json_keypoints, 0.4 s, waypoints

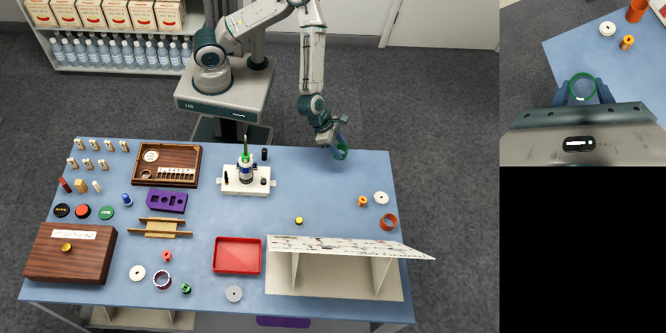R 266 530 85, 10 60 -79, 99 -17 0, 49. Base. Camera 1119 402 1234, -52 -12 -84, -23 97 0
{"arm": {"points": [254.2, 457.0, 179.9, 232.5, 535.2, 85.0, 300.3, 523.8, 85.0]}, "base": [0.0, 0.0, 0.000]}

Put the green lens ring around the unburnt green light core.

{"arm": {"points": [307.8, 355.0, 273.7, 290.5, 432.2, 178.9, 348.5, 422.7, 178.7]}, "base": [0.1, 0.0, -0.001]}
